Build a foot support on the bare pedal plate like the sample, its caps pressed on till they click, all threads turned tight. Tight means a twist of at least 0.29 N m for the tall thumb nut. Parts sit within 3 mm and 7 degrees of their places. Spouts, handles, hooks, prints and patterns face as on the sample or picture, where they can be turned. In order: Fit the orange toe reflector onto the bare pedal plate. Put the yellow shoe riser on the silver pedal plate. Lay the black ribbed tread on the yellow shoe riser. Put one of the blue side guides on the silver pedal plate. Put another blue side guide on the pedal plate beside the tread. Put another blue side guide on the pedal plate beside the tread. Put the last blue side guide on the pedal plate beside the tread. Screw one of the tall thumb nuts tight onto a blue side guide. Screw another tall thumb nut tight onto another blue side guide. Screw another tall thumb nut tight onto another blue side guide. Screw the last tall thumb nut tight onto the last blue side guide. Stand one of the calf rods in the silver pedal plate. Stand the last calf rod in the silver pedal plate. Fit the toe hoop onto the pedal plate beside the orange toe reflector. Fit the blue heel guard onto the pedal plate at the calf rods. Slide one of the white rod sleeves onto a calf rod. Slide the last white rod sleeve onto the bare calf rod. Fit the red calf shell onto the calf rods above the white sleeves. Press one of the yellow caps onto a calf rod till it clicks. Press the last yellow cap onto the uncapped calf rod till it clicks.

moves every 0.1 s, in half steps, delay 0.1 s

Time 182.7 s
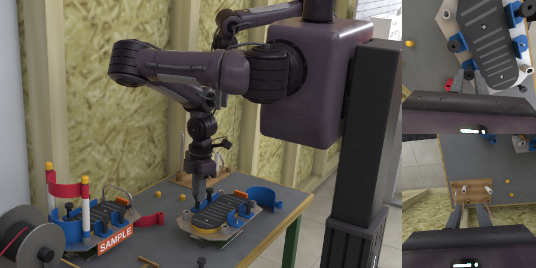C520 R523621657500600500445500416031e598534665 L505663570500600500533500406021e467556523

L502504499500614500500e503468507
L503504501500614500500
L503504501500612500500e500488500
L503504501500612500500
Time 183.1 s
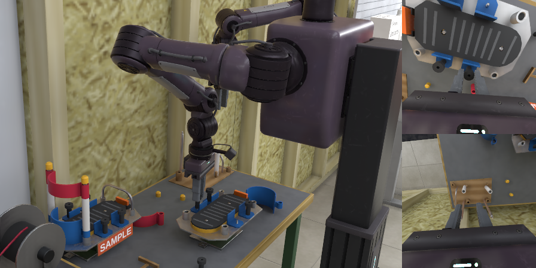C520 R523621657500600500445500416031e598533665 L505664570500600500451500413021e468549528

L503504501500614500500e494500487
L503504501500612500500e493508483
L503504501500612500500e494508485
L503504503500612500500e497500493
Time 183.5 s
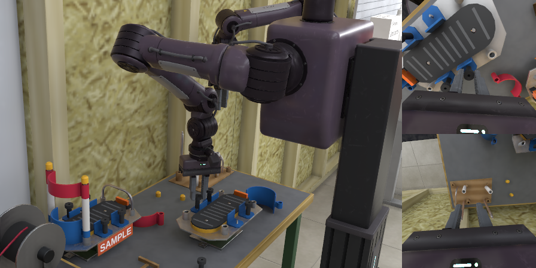C520 R523621657500600500445500416031e598533665 L505664570500600500402500480021e469548528

L503504503500612500500e496502491
L503504503500612500500e495506489
L505504502500612500500e496504491
L505504502500612500500e495508489
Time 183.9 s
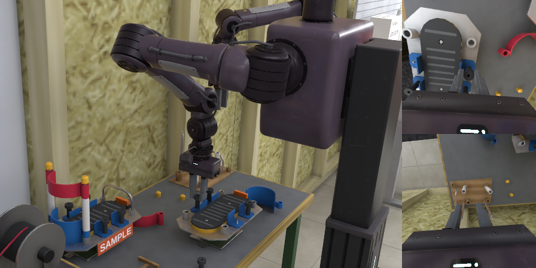C520 R523621657500600500445500416031e598533665 L505664570500600500420499560021e469548528

L505504502500612500500e496502491
L505504502500614500500e496504491
L505504502498614501500
L505504502498604501500e504488505
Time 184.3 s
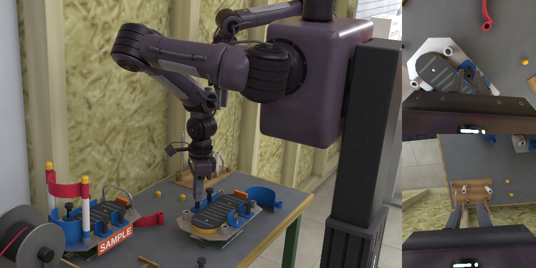C520 R523621657500600500445500416031e598533665 L505664570500600500493500600021e469548528

L506504499498564501500
L506504499498522501500
hold
hold
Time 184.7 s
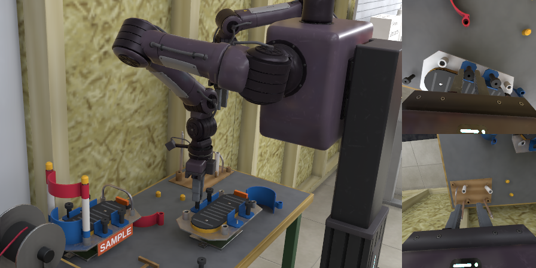C520 R523621657500600500445500416031e598534665 L505664570500600500532500595021e470545529

L506504499498500501510
L506504499498500501509
hold
hold
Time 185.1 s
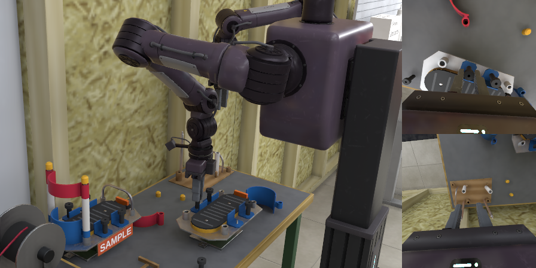C520 R523621657500600500445500416031e598534665 L505664570500600500532500595022e470545530

hold
hold
L503500501500492500500
L503498501500450500500
